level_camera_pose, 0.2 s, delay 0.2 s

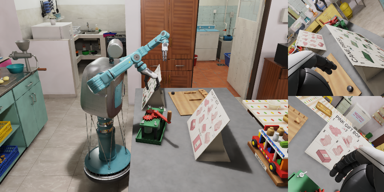R 46 558 1370, -1 100 0, 98 1 -21, 35, tips 15 22 125, 24 72 125, 6 71 125. L 182 551 2085, 0 100 0, -3 0 100, 96, tips 15 12 123, 24 -106 124, 6 -106 125. Base. Camera 854, 0 41 91, 100 1 0
R512640593499600500598501479035t500500500i500500500m500500500 L546638771500600500497500600096t500500500i500500500m500500500 B500500500

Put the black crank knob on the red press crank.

Ri501500500 Lm500499500 B493525438
